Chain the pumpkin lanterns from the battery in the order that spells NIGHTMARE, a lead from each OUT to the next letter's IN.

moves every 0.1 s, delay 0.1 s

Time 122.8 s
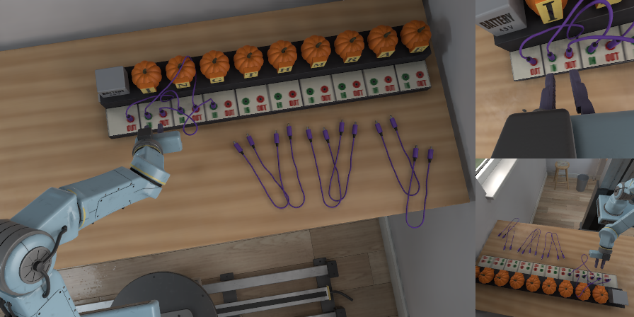C581 R446778312488571569599501516021e415680239

R505499497498506513500
R517499496496510520500
R527498496495515527500
R536497495492519534500
R543497493489522539500
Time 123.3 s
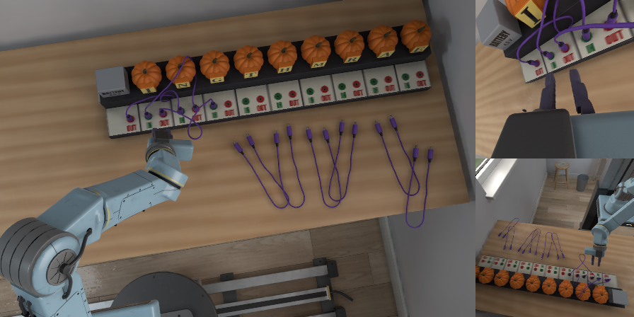C581 R454778310477569568593536495021e425679239

R546497493486525540500
R546497494485526539500
R548497495483528538500
R550497495482530537500
R551498495482532535500
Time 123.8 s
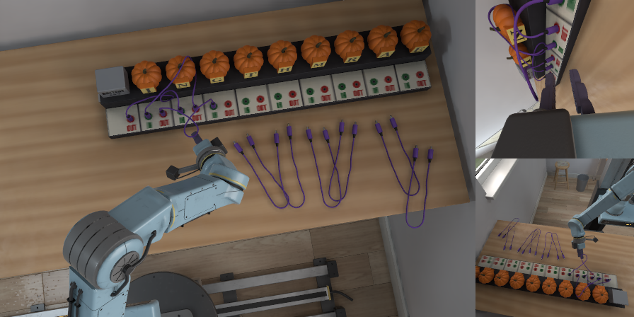C581 R479776307461564566533577445021e448685242

R551499495482533533500
R551499495482535532500
R550499495484536529500
R549501494485538527500e511516508
R549502494487539526500e508517509
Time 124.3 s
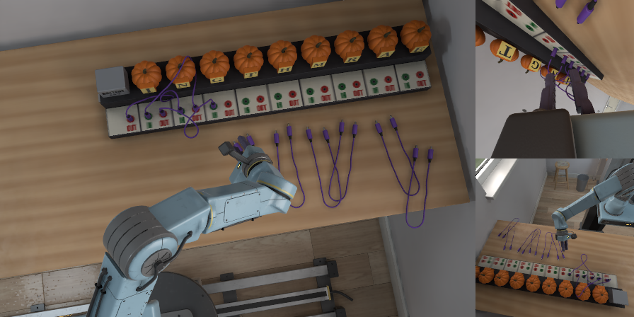C581 R506775304468563570449550431021e461693244

R546506494489539525500
R542513494491538523500
R535520495494533519500
R527525495496527515500
R517526496498519511500
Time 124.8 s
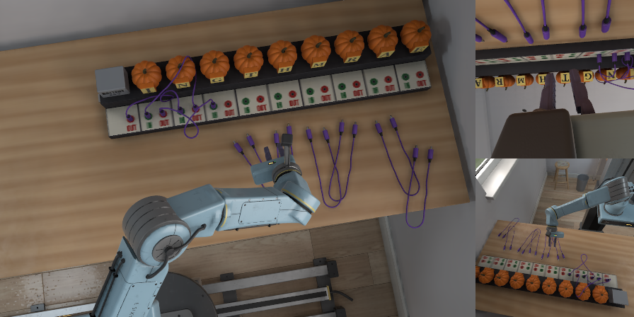C581 R528782301489566574403509478021e466703249

R509524498499512506500
R504519499500506503500
R501513500500502501500
R500506500500501500500
hold
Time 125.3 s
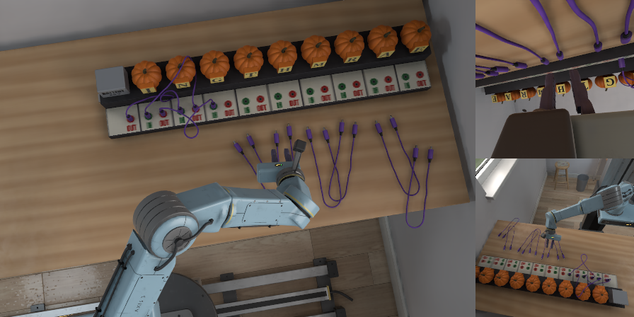C581 R532791300495566575400499493021e469711252

hold
hold
hold
R498500500 B500499500
R497500500 B500497500
R495500500 B500495500
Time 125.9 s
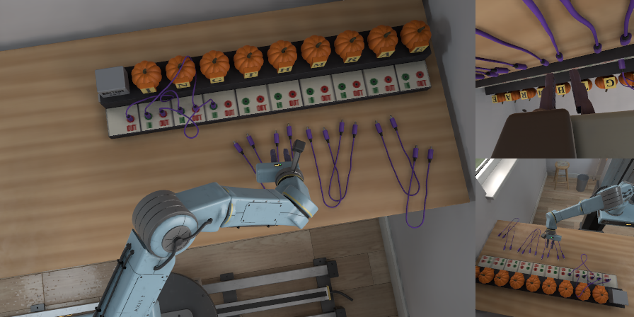C581 R532792300495567574400500494021e468711252

R494500499 B500493500
R492500498 B499492500
R490500499 B499491500
R489499498 B500489500
R487500499e490496503 B500488500
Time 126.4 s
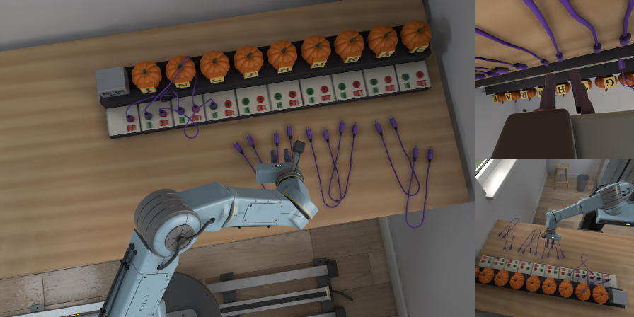C581 R532792300495566575400500494021e469709253

R487500497 B500487500
R485501498 B500486500
R485501498 B500485500
R485500497 B500484500
R484499498 B500484500
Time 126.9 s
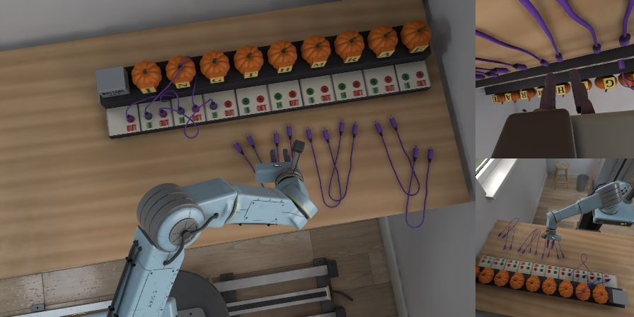C581 R532792300495567575400500494021e471707255

R484500497 B500483500
R484500498 B500483500
R484500498 B500484500
R484500497 B500485500
R484500497 B500485500
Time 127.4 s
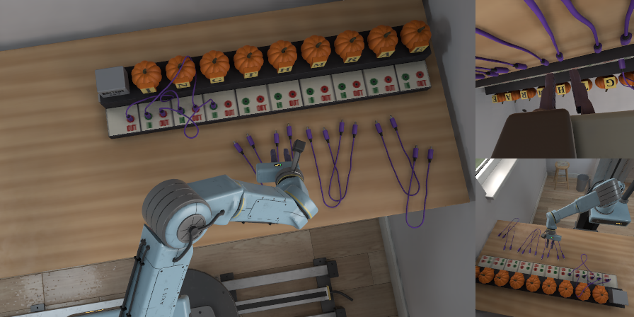C581 R532792300495566575400500494021e474703257

R486500498 B499485500
R487500498 B499486500
R487500498 B500487500
R489501499 B500489500
R490500499 B500490500
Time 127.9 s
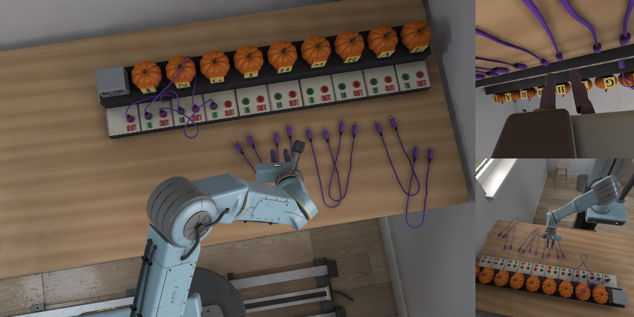C581 R532792300495566575400500494021e477700257

R492499498 B500492500
R494500499 B500494500
R495500499e494501502 B500495500
R496500500 B500496500
hold
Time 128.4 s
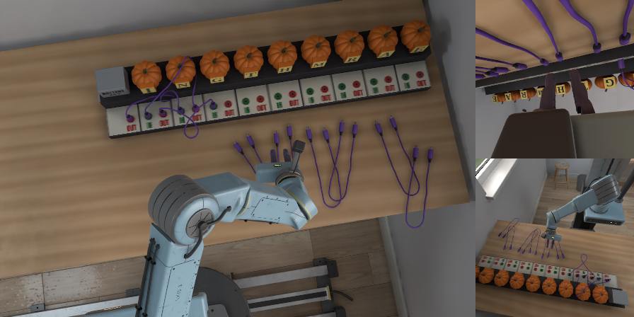C581 R532792300495566575400500494021e478699258

hold
hold
hold
R503501506
R506502513500499500500
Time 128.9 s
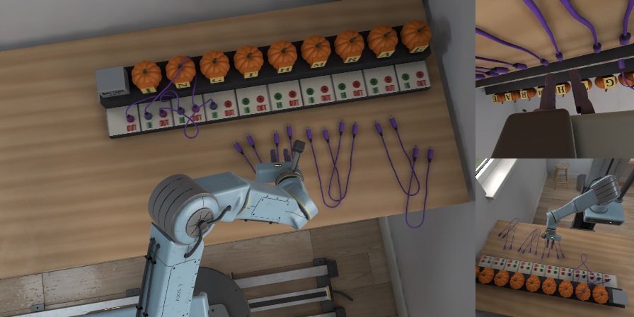C581 R532792300495566575400500494021e478699258

R511503522500498500500
R515504529500498500500
R515506530500498500500
R512509525500498500500
R507511515
